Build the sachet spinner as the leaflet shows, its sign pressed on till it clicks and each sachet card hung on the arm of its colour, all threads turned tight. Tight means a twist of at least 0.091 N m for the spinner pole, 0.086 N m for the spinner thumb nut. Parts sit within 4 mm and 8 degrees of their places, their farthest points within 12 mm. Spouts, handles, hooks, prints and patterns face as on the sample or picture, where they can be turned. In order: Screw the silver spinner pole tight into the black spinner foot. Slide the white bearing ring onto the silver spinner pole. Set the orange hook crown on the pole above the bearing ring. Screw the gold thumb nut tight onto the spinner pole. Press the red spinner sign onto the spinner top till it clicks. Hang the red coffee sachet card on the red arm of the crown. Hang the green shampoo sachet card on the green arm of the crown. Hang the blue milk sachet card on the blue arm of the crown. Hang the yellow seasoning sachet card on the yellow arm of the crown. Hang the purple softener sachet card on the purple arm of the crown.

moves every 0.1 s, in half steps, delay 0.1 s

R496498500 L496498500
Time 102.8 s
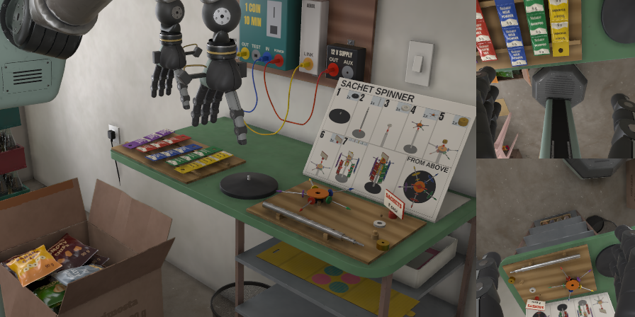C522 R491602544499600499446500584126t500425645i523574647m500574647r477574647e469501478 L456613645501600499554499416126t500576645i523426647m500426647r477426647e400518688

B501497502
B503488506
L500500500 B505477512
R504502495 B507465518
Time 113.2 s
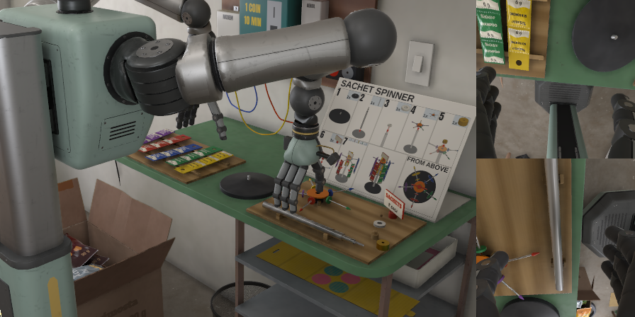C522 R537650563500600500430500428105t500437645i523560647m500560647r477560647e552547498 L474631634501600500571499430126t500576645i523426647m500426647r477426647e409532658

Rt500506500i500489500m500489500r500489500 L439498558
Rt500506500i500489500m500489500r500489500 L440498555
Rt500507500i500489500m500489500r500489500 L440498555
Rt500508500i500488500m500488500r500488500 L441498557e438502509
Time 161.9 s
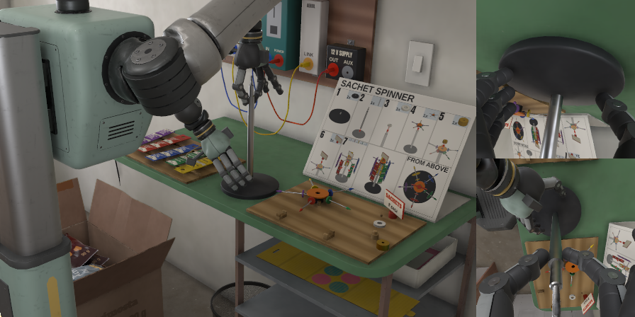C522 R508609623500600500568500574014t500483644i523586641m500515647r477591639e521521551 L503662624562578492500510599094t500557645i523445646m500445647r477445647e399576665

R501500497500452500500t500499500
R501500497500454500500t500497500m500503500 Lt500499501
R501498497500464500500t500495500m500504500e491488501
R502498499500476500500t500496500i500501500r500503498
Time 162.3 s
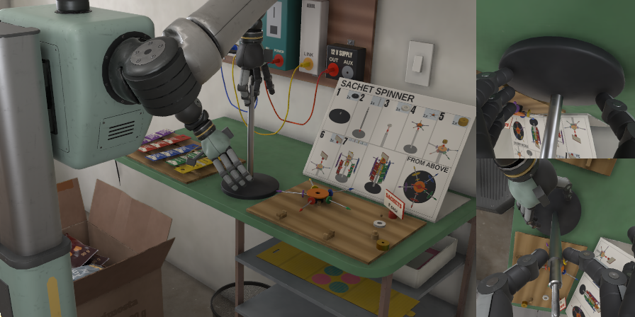C522 R509609623500600500539500592018t500481645i523584641m500517646r477588641e520519551 L504662624562578492500510599095t500557645i523445646m500445647r477445647e399576665

R499498498500486500500t500498500i500508495m500503500r500509494 L496514498
Rt500499500i500511493r500507495
Ri500512492r500511491
R502500499i500509494r500508493 Lt500500499
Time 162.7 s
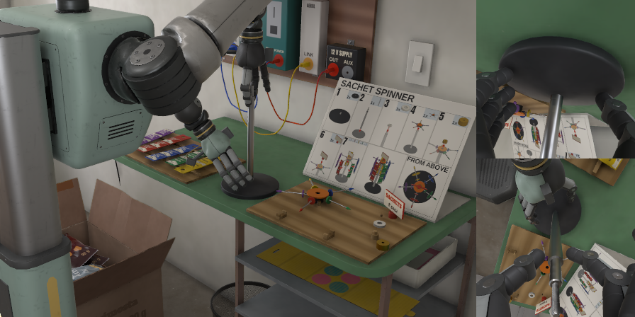C522 R509609623500600500530500595024t500478645i523592637m500520646r477593637e520518551 L503662624562578492500510599094t500557645i523445646m500445647r477445647e399576665

Ri500507495r500507494 Lt500500499
Ri500505496r500506495
Rt500503500m500497500r500507494
Rt500505500i500502498m500495500 Lt500500501i500500501
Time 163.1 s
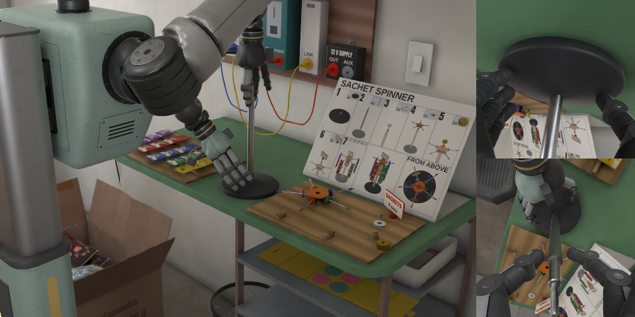C522 R509609623500600500530500595025t500478645i523601631m500520646r477598634e520518551 L504662624562578492500510599095t500557644i523445646m500445647r477445647e399576665

hold
Rt500505500m500495500
Rt500502500m500498500
Rt500506498i500498502m500491497r500500499 Lt500500501
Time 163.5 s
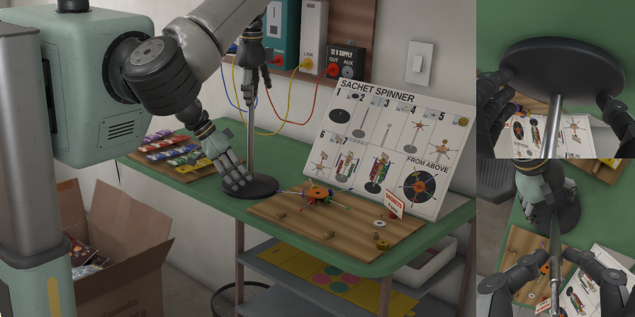C522 R509609623500600500530500595015t500483645i523602629m500515647r477601631e520518551 L504662624562578492500510599095t500557645i523445647m500445647r477445647e399576665

Rt500514494i500495505m500478490r500498502
Rt500518491i500494505m500473485r500494505
Rt500517492i500494505m500475487r500494505
R501498497500502500500t500518492i500494505m500475487r500493505
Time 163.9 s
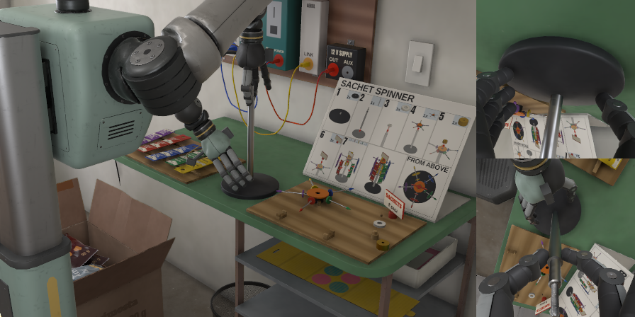C522 R509609623500600500530500595011t500484644i523597634m500513646r477596635e520519551 L504662624562578492500510599094t500557645i523445647m500445647r477445647e399576665

R501498497500504500500t500518492i500494505m500474487r500494504
R501498497500504500500i500493505r500496503
R502498499500506500500t500519492m500473486r500495503
R502498499500510500500 Li500499499
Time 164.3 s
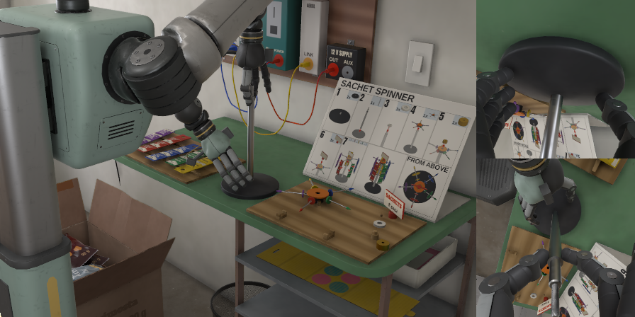C522 R509609623500600500534500594011t500484644i523590640m500513646r477590639e520519551 L504662624562578492500510599094t500557645i523445647m500445647r477445647e399576665

R501498497500516500500t500519491i500497502r500498501 Lt500501500
R501498497500522500500i500497502r500497502
R501498497500532500500
R499498498502542499500t500518492i500499500m500474487r500497502 Li500501500
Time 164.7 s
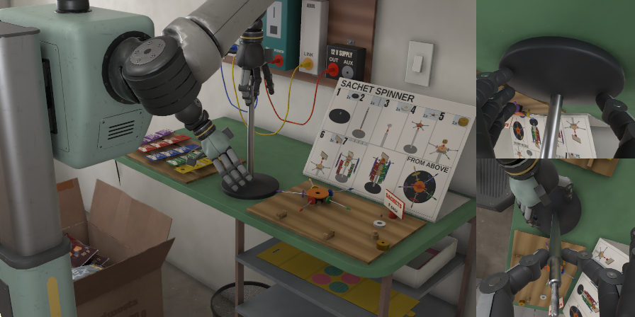C522 R509609623500600500549500587011t500485644i523587642m500513646r477586642e521520551 L504662624562578492500510599095t500557645i523444646m500445647r477445647e399576665

R501498497502542499500r500499500
R501498497501532502500i500499500r500501499
R502498499500520500500t500517492i500496502r500500499
R501498497500510500500i500495502m500475487r500498501
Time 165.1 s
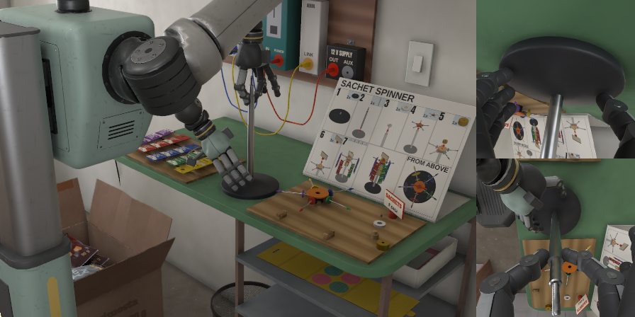C522 R509609623500600500569500573011t500485644i523585642m500513646r477584642e522522551 L504662624562578492500510599095t500557645i523445646m500445647r477445647e399576665

Ri500495502r500496502 Lt500501501
Rt500517493i500496502r500495502
hold
Rt500524487m500465478
R501498497500502500500t500528484m500460473
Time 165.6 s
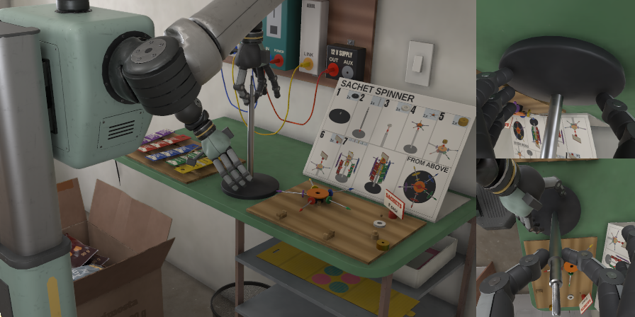C522 R509609623500600500569500572010t500485644i523579645m500513646r477579645e522522551 L504662624562578492500510599095t500557645i523445646m500445647r477445647e399576665

R501498497500504500500i500499500r500499500e493496504
R501498497500508500500m500459472
R501498497500510500500i500499500 Lt500501500
R502498499500514500500
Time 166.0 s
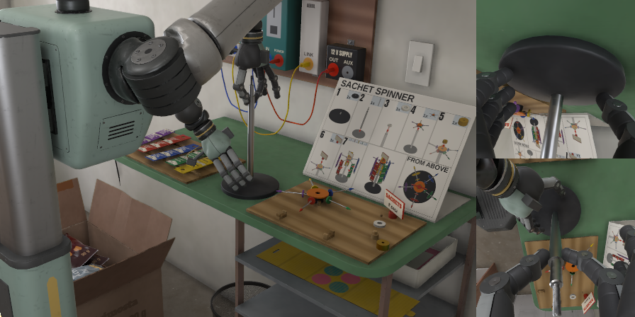C522 R509609623500600500572500569010t500485644i523578645m500513646r477578645e522522551 L504662624562578492500510599095t500558645i523445646m500445647r477445647e399576665

R501498497500514500500
R501498497500510500500
R501498497500508500500
hold
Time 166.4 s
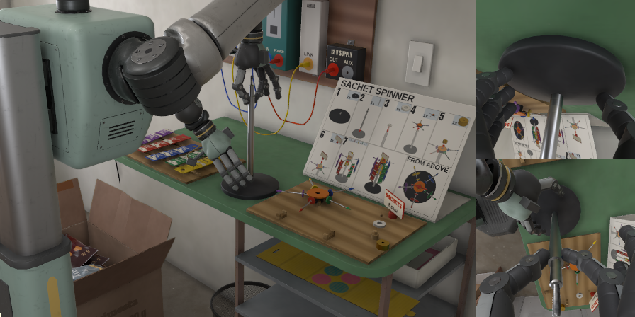C522 R509609623500600500578500563010t500485644i523578645m500513646r477578645e522522551 L504662624562578492500510599095t500558645i523445646m500445647r477445647e399576665

Lt500500499
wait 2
Rt500519491i500501499m500463477r500501500
Rt500506500i500508496m500483494r500507497
Rt500475508i500517491m500517506r500515492 Li500500501
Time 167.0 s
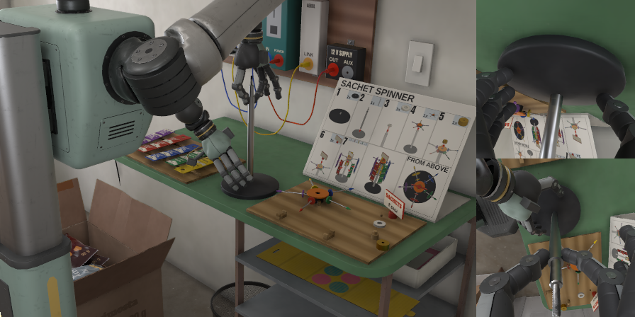C522 R509609623500600500578500563010t500485644i523578645m500513646r477578644e522522551 L504662624562578492500510599095t500557644i523445646m500445647r477445647e399576665

Rt500453505i500516491m500543505r500520488 Lt500501501
Rt500447500i500516489m500551502r500514491
Rt500461496i500511491m500540498r500511491
Rt500475493m500528494
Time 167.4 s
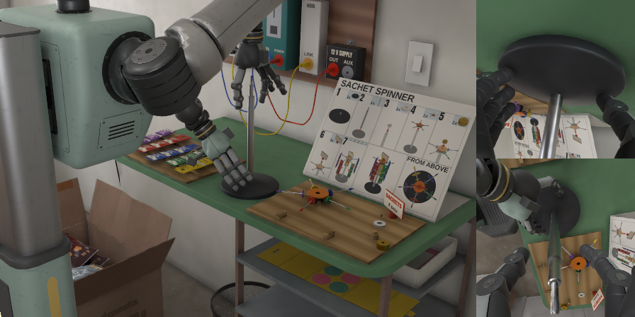C522 R509609623500600500578500562092t500443651i523597634m500553651r477597634e522522551 L504662624562578492500511599095t500557645i523445647m500445647r477445647e399576665

Rt500489496m500516496 Lt500500501
Rt500493497
R500494500t500499499m500498499r500501499
R499486498t500504499m500492500 Li500500499
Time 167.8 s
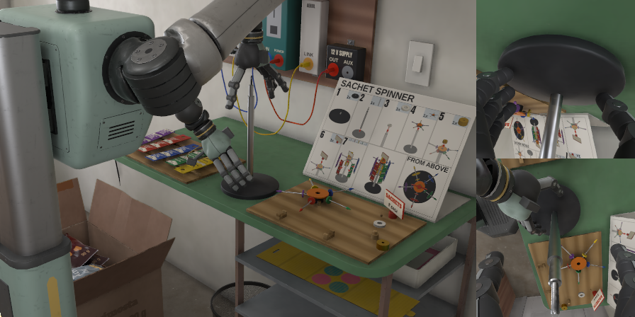C522 R509609623500600500578500562126t500427646i523602629m500573647r477602629e522522551 L504662624562578492500510599095t500557645i523445647m500445647r477445647e399576665

R499470498t500508499m500489499e485478498
R501450497t500509499m500490499e475462494
R507434489500498500500t500509499m500490499e473448481
R517428474500492500500t500508500m500490500e480446467
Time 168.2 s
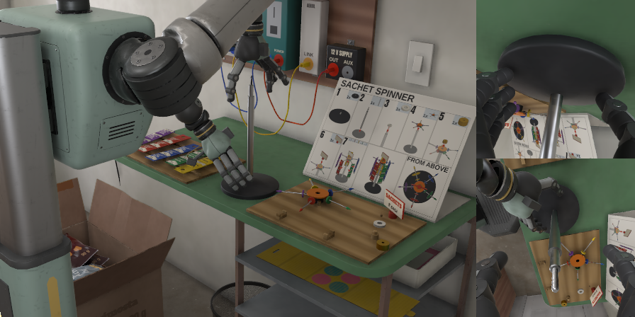C522 R509601623500600500578500563106t500436645i523602629m500560646r477602629e518514548 L504662624562578492500510599095t500557645i523445646m500445647r477445647e399576665

R532452448500484500500t500507500m500489500e510464450 Lt500501500
R550502424498478501500t500507500m500489500e546492433
R562542409498472501500t500507500m500488496e562510425
R562560409500466500500t500508500m500488492e561518424
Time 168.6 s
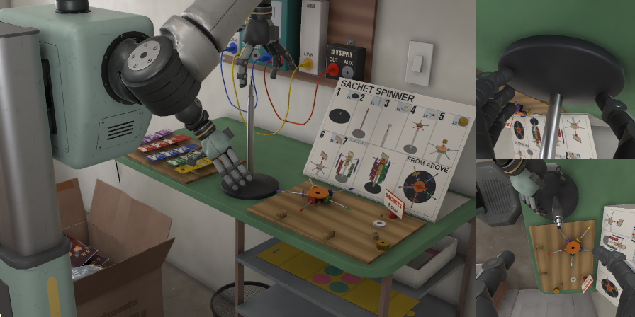C522 R517595610500600500569500572086t500444645i523602629m500547646r477602629e526510534 L504662624562578492500510599095t500557645i523445646m500445647r477445647e399576665

R560564413500462500500t500508500m500489488
R559562416500460500500t500509498m500490488
R564562420499460498500t500509495m500491492
R571566425497458499500t500509492m500497496
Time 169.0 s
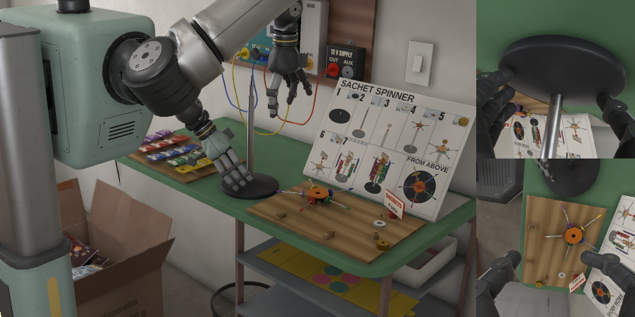C522 R531609591500600501545499589061t500453645i523602629m500532633r477602629e537516517 L504662624562578492500510599095t500558645i523445646m500445647r477445647e399576665

R579566434498456501500t500509489m500497499
R587564443500456500500t500510487e537552457
R591560453501458497500t500510491e535558465
R595562457499458498500t500507499i500499502m500492497r500499501e531562474
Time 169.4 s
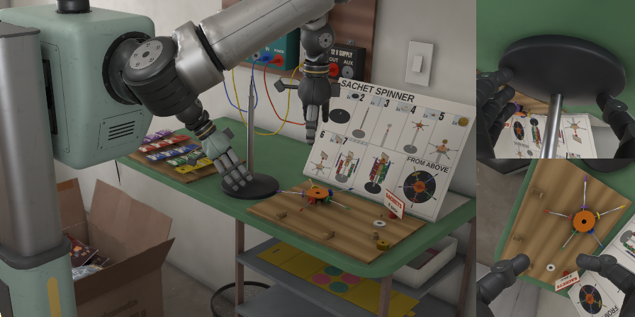C522 R549624577499600500514500599045t500466632i523602629m500528631r477602629e545526507 L504662624562578492500510599095t500558645i523445646m500445647r477445647e399576665

R597560460499460498500t500495504i500501500m500500499r500501500e525558480
R597560463499462498500t500497499m500501500e521554488
R592560463499466498500t500501497e519556493
R586564465499470498500t500504497r500499501e518562499
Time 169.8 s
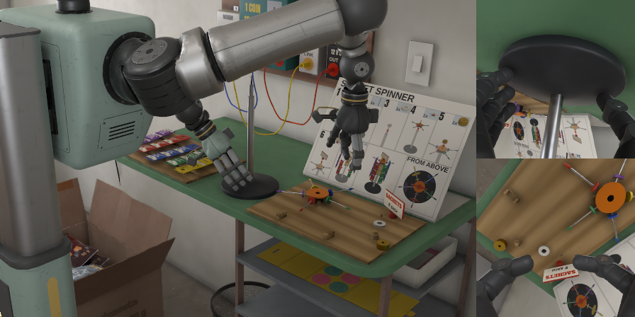C522 R571637568499600500484500599043t500466631i523603629m500527630r477604628e550539503 L504662623562578492500510599095t500558645i523445646m500445647r477445647e399576665

R568562473502478499500t500501499m500497499e513552502
R542558484502486499500t500508497i500498501m500487495r500497503e509548504
R521548492501492497500t500502500i500501499m500501500r500499500e507540508 Lt500499500
R505532497i500503498e504528507
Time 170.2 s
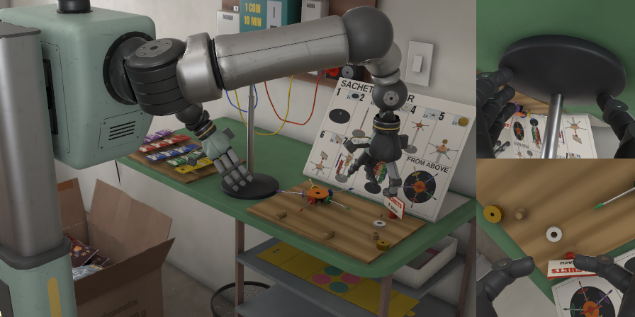C522 R584651563499600500470500595032t500471628i523600632m500521628r477602630e552550503 L504662623562578492500510600096t500558645i523445646m500445647r477445647e399576665

R500516500i500504496
Rr500502499 Li500500501
R497500502500500500500i500501499r500501500
Lt500499501
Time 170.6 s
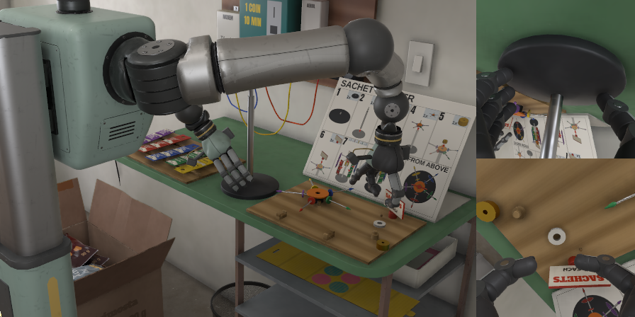C522 R584655563500600500470500595039t500471629i523602629m500528630r477603629e553551503 L504662624562578492500510599095t500558645i523444646m500445647r477445647e399576665

hold
R497498499
hold
R496496500
hold
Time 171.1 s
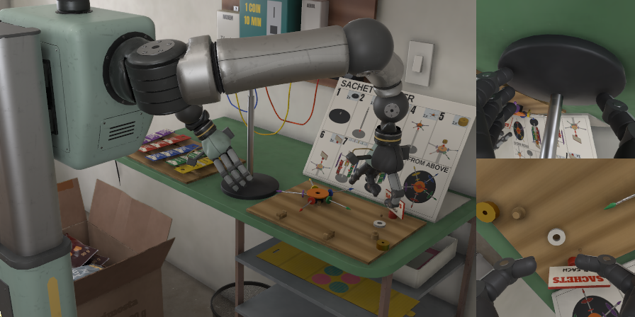C522 R584654563500600500470500595039t500471629i523603629m500528630r477602630e553551503 L504662624562578492500510599095t500558645i523444647m500445647r477445647e399576665

hold
Lt500499501
hold
R498500501
R498506501 Li500500499
R498516501
R500532500
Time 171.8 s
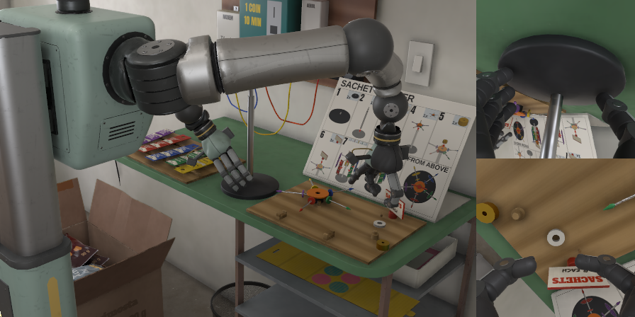C522 R584656563500600500470500595039t500471629i523603629m500528630r477602630e553552503 L504662624562578492500510599095t500557645i523445647m500445647r477445647e399576665

R500546500 Lt500499500
R498554501e503540512
R498550501e502544511
R500538500e500530512
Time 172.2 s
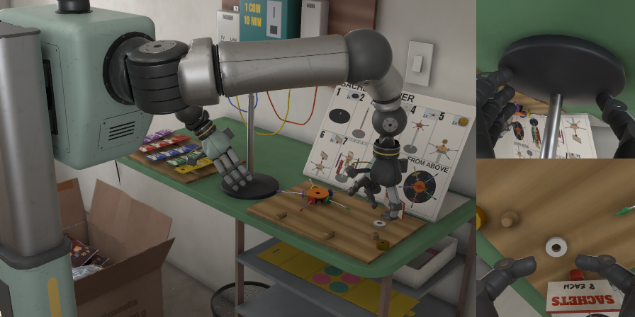C522 R584666563500600500470500595039t500471629i523603629m500528630r477602630e553560505 L504662624562578492500510600095t500557645i523444646m500445647r477445647e399576665

R500524500 Li500500501
R497514499
R497506499
hold
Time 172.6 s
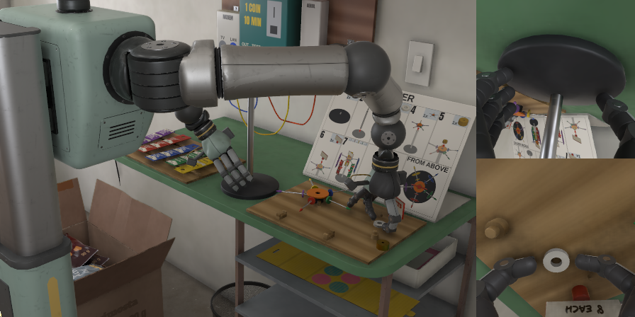C522 R584671563500600500470500595039t500471629i523603629m500528630r477602630e553562506 L504662624562578492500510599095t500557645i523444647m500445647r477445647e399576665

hold
Rt500504500m500497500
Rt500506500m500495500
hold
Rm500496500
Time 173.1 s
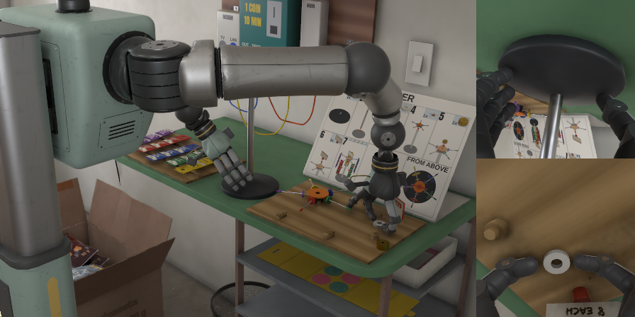C522 R584671563500600500470500595033t500474629i523603629m500525630r477602630e553562506 L504662624562578492500510599095t500557645i523445647m500445647r477445647e399576665

Rt500502500m500496500
Rt500502500m500496500
Rt500502500m500496501
Rt500503500m500496501
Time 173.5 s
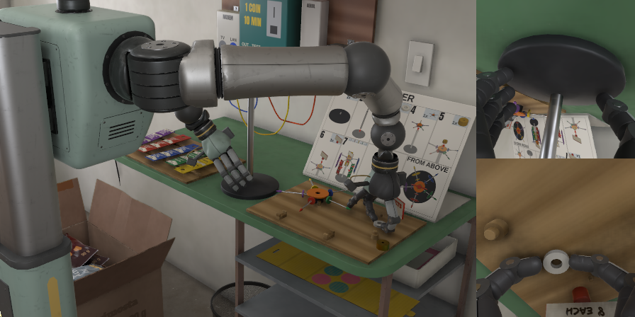C522 R584671563500600500470500595026t500477629i523603629m500520630r477602630e553562506 L504662624562578492500510599095t500557645i523445647m500445647r477445647e399576665

Rt500504500m500495500
R498500501t500500499m500499499
Rt500501498i500496503m500496497r500498501 Lt500499501i500500499
Rt500502498i500494505m500495497r500495505
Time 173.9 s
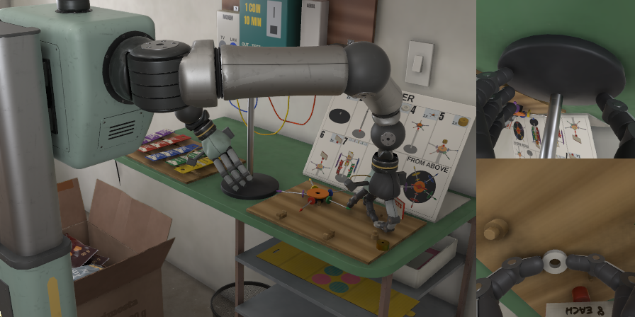C522 R584671563500600500470500595023t500478629i523602629m500518631r477602630e553562506 L504662624562578492500510599095t500557645i523444647m500445647r477445647e399576665

R497496499t500503499i500494505r500494505
R497490499i500494505r500494505
R500484500i500494505r500494505 Li500500501
R500480500t500503499i500493505m500496499r500494505
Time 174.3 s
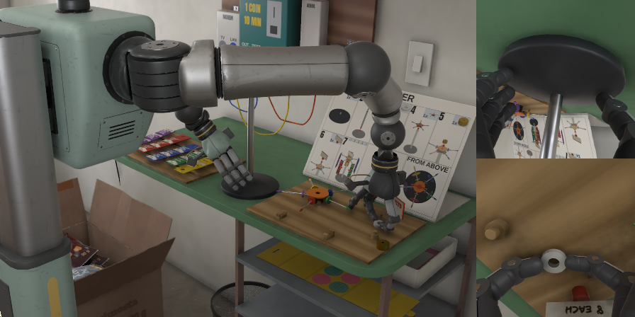C522 R584670563500600500470500595021t500478629i523596635m500517629r477596635e553561506 L504662624562578492500510600095t500557645i523445646m500445647r477445647e399576665

R498478501i500493504r500494504
R497480502i500493504r500498502
R498474501t500504498i500493504m500496499r500499501
R497462499i500494503r500498501
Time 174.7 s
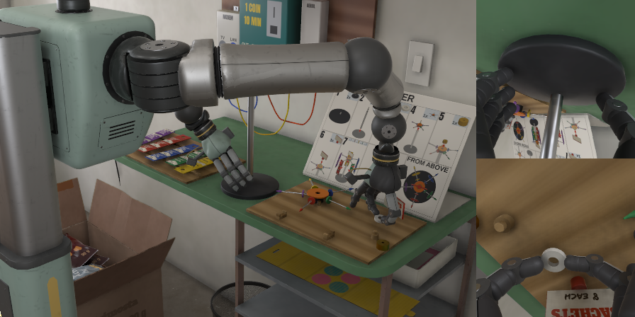C522 R584666563500600500470500595020t500478629i523588640m500516630r477590639e553559504 L504662624562578492500510599095t500557645i523444647m500445647r477445647e399576665

R497450499i500495503m500495499r500498501
R497442499 Lt500499500
R492432502r500498501
R484420508e495458499
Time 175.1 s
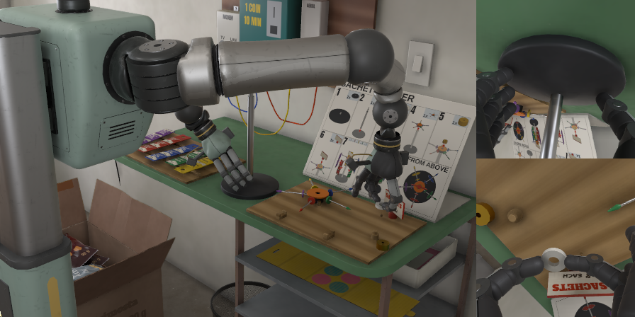C522 R584654563500600500470500595020t500479629i523582643m500517631r477589640e553553501 L504662624562578492500510599095t500557645i523444647m500445647r477445647e399576665

R466410513r500497502e493452500 Li500500499
R448404522e488438503
R434408526e485434509
R422416530e482438513
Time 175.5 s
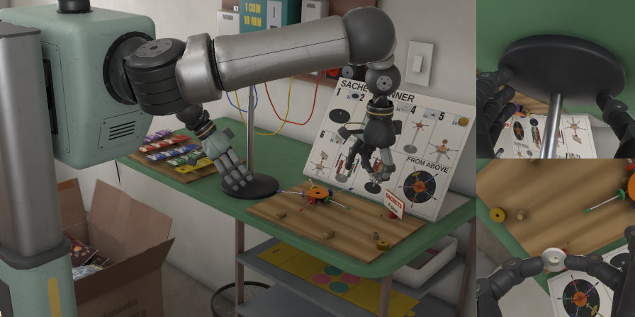C522 R576635567500600501470499595020t500479629i523582643m500517631r477586642e550540500 L504662624562578492500510599095t500557645i523445646m500445647r477445647e399576665

R415422533e476432519 Li500500501
R413424534e474436523
R414422535e471436525
R414424535e468438528
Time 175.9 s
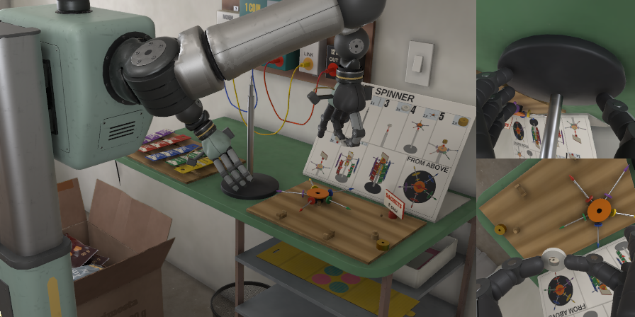C522 R557617574501600500470500595020t500479629i523582643m500517631r477585642e545526503 L504662624562578492500510599095t500557645i523444647m500445647r477445647e399576665

R414426540e461434535
R413430545e457438542 Lt500499501
R419434556e456448552
R422440568e447448562
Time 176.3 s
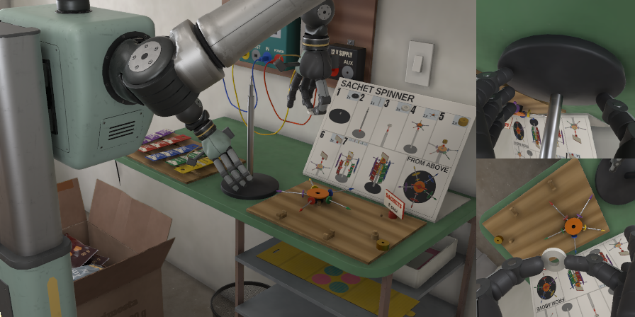C522 R539602583501600500470500595020t500479629i523582643m500517631r477585642e536512512 L504662624562578492500510599095t500557645i523444647m500445647r477445647e399576665

R426446579e444456573
R432454585e448474580
R437458589e447484586
R440460590e439488585
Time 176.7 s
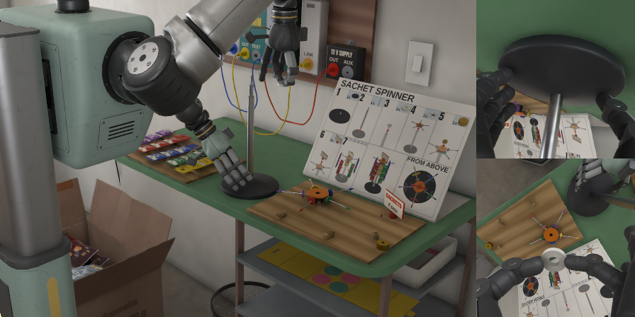C522 R523590601500600500470500595020t500479629i523582643m500517631r477585642e523505529 L504662624562578492500510599095t500557645i523444647m500445647r477445647e399576665

R443466581e430482574
R449472570e432486562
R463484555e451498550
R474500539
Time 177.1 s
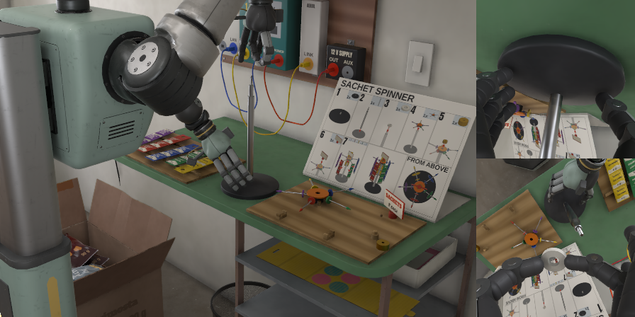C522 R512583618500600499470501595020t500479629i523582643m500517631r477585642e509502543 L504662624562578492500510599094t500557645i523444647m500445647r477445647e399576665

R484510524
R491512512
R498508504
Lt500501500
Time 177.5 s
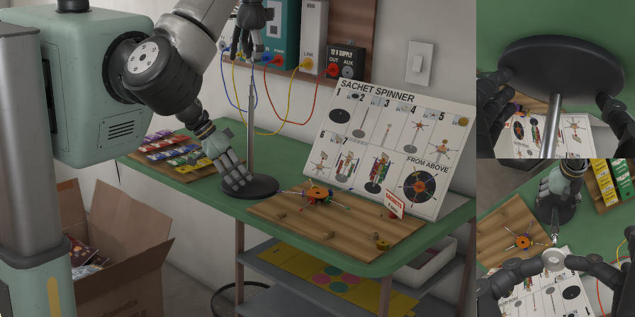C522 R508585623500600500470500595020t500479629i523582643m500517631r477585642e507504547 L504662624562578492500510599094t500557645i523444647m500445647r477445647e399576665

R501500497
hold
hold
Li500500499
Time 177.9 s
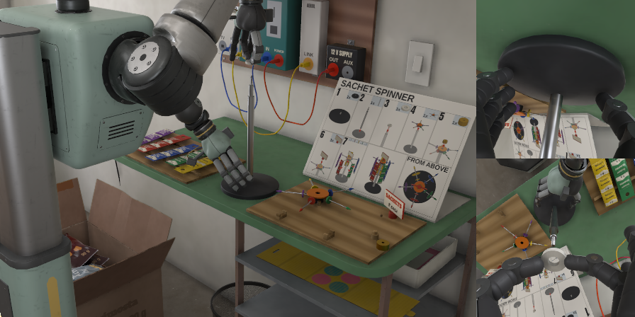C522 R508586623500600500470500595020t500479629i523582643m500517631r477585642e508504546 L504662624562578492500510599095t500557645i523445647m500445647r477445647e399576665

hold
R502500496
hold
Lt500501500
Li500500501
hold
R502502499t500504499m500493497
R501506497497500499500t500505498i500498501m500492496r500499500
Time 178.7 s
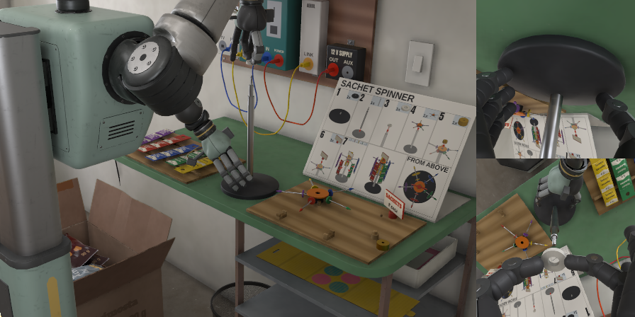C522 R509586623500600500470500595020t500479629i523582643m500517631r477585642e508504546 L504662624562578492500510599095t500557645i523444647m500445647r477445647e399576665

R499512498495500496500t500506498i500497501
R497524499490500492500t500507497m500491495r500498501
R498536501487500489500i500498501m500491496r500496502
R498542501490500495500i500499501
